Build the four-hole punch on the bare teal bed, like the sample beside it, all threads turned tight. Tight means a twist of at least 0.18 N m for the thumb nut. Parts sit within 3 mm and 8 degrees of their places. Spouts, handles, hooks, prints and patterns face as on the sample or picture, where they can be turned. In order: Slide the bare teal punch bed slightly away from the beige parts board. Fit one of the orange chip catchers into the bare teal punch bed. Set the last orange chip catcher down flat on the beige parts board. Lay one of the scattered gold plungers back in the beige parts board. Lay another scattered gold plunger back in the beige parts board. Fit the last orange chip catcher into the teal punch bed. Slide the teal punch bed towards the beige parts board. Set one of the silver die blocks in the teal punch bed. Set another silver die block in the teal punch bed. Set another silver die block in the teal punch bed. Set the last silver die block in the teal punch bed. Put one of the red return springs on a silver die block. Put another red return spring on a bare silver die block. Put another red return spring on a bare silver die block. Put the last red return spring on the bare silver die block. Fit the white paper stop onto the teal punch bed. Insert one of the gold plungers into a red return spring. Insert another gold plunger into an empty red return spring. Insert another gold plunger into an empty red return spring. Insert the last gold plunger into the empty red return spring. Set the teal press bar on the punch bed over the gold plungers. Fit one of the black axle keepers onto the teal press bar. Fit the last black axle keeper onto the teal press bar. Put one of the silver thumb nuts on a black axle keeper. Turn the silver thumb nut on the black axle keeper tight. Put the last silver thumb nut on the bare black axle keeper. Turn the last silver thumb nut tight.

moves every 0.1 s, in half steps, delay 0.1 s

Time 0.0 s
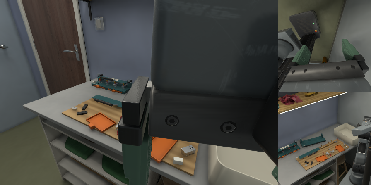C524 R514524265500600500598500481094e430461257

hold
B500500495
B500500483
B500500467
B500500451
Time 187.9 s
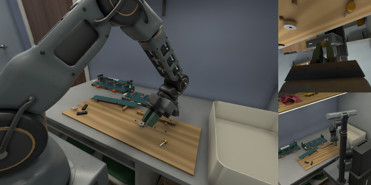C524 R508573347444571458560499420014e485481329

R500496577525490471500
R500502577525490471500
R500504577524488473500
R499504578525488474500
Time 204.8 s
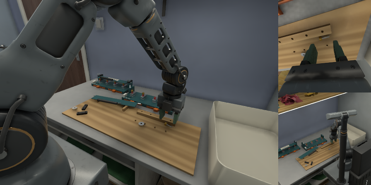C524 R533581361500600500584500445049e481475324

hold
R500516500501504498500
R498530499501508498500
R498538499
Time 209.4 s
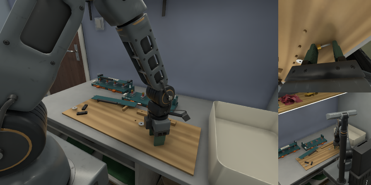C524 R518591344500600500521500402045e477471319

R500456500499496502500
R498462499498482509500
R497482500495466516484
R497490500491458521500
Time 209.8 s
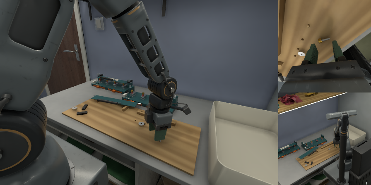C524 R518584344496600499530500405045e474469316

R496490499490456523500
R497490498488456521500
R500492497487456520500
R500492497485458516500
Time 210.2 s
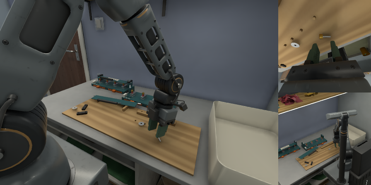C524 R517582343482597487560500420030e477471319

R498492499483458515500
R500490500482456516500
R501492498480456515500
R503492500480458512500
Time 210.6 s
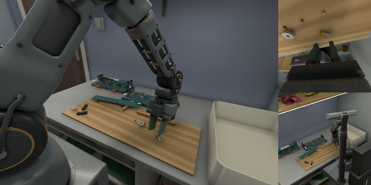C524 R517580343478592468582500443029e479474323

R503494502480458509500
R503496502478456508500
R504498501478456505500
R506498502476456504500
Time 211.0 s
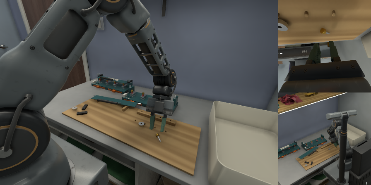C524 R518579343486584448596500473029e480477329

R506498502478458503500
R506498502477458500500
R506500502476458499500
R508506503477458497500
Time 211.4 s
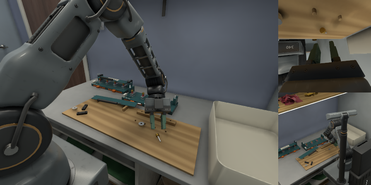C524 R520579344504573432600499505029e478480335

R508512503480458497500
R506510502487474497500
hold
R500500500
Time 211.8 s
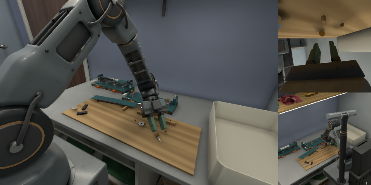C524 R521580345522564426596500529029e476482340

hold
R500502500
R500516500500506500500
R498530499500510500500
R498534499
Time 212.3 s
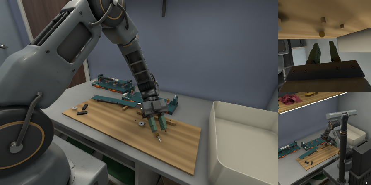C524 R521582345521564426596499527029e477483340

R498526499
R500514500
hold
hold
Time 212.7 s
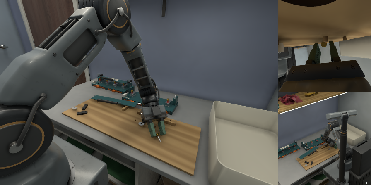C524 R521587344519564425597499524029e479487343

R500498500500500500481
hold
R500500500
hold
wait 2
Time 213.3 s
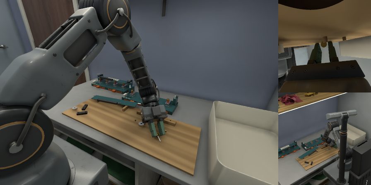C524 R521587344519564425597499524018e479487343

hold
hold
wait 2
R500478500
R500452503504500501500
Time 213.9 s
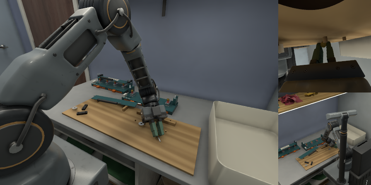C524 R521587344519564425597500524014e479487343

R502436514521500506500
R501434531540500511500
R504452557550502514500
R506472579553502514500
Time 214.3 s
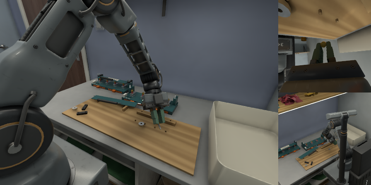C524 R521574349515579440597500524014e474477334

R508490593551500512500
R507498595551500512500
R508504596551500512500
R510504597553500514500
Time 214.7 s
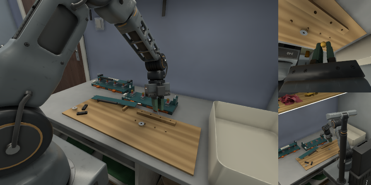C524 R522572369506596474597500524014e472474331

R508504596553500514500
R508502596553500514500
R507500595551500512500
R507500595551500512500
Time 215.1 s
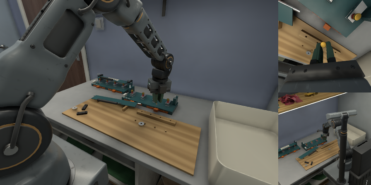C524 R524572390496599513597501524014e476476332

R507498597553500514500
R509500591548500513500
R507510572532500508500
R504518547
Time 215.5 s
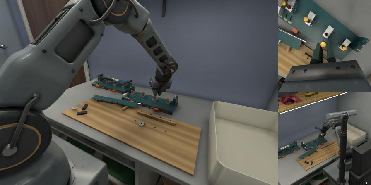C524 R526572410488588546597500524014e480482335

R500516523
hold
hold
hold
hold
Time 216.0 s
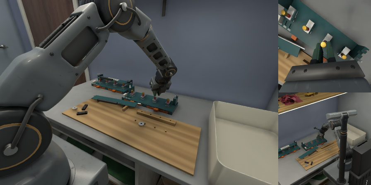C524 R526574414488587548597500524014e482485338

R498504499
R498506499
R500508500
R500508500
R500512500
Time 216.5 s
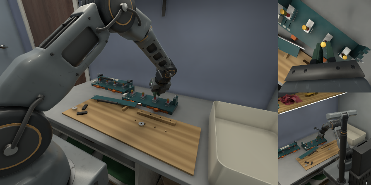C524 R526575414487587548597500524014e482486339

R500514500
R500514500
R500512500
R500512500
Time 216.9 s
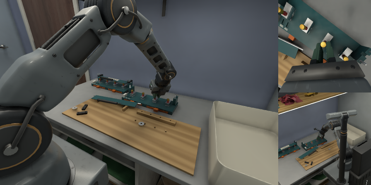C524 R526578414487587548597500524014e483487339

R500514500
R501514498
R501514498
R500514500
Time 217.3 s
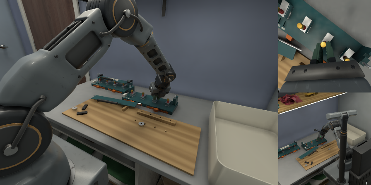C524 R526581414487587548597500525014e484488340

R500512500
R500506500
hold
R500504500
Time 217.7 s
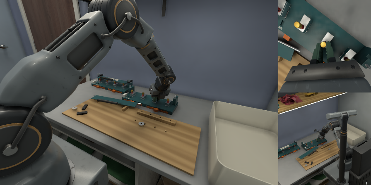C524 R526583414487586549597500525014e485489341

hold
R500500500
hold
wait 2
R500500500500500500510
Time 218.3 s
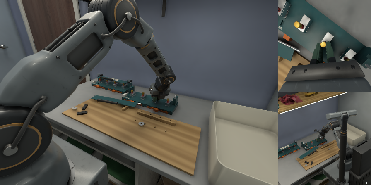C524 R526583414487587548597500525014e485489341

R500500500500500500507
hold
hold
hold
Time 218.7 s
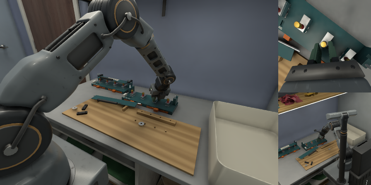C524 R526583414487587548597500525021e485489341

hold
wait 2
R500478500
R501454498497504500500
R501436493484518498500
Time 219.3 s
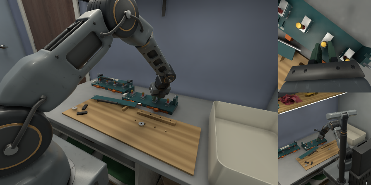C524 R526580414488587548597500524021e484488340

R500436484468532495500
R496448469462540496500
R494468452461542497479
R490484441460542502500
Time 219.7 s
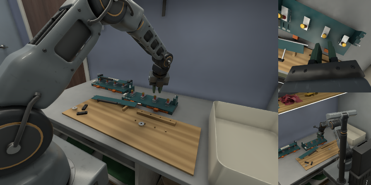C524 R526568409499596529600501500021e478481338

R487496439461542505500
R486508438460542509500
R485520442460542512500
R488536454462542516500
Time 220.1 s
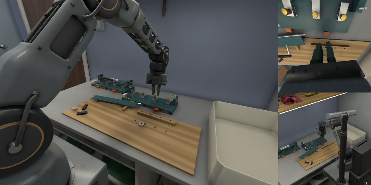C524 R523567396500600501595500469009e475479337

R489550469466538517500
R495558483479524511500
R498554496
R498532499
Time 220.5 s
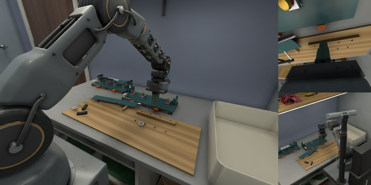C524 R521578390489598482585500448000e479486342

R498512499
hold
hold
R500514503
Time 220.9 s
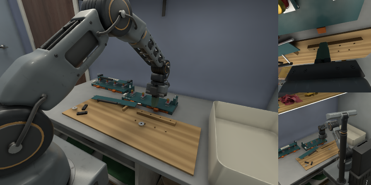C524 R521581390489598482586500448000e480488343

R500528503
R500534500
R500530500
R500526500
